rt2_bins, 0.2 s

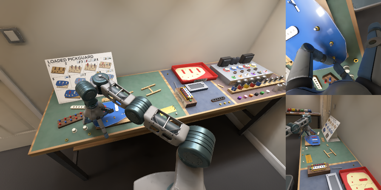R 459 403 30, 9 6 -99, -53 85 0, 7, tips 0 -13 127, 122 0 140, 0 13 128, -119 0 142. Base. Head -3 44. Camera 22 160 651, 72 -3 -69, -5 -100 0

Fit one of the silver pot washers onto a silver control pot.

0 128 127 121 128 128 128 255 128 128 128 128 128 128 128 128 128 128 128 128 128 128 128 128 128
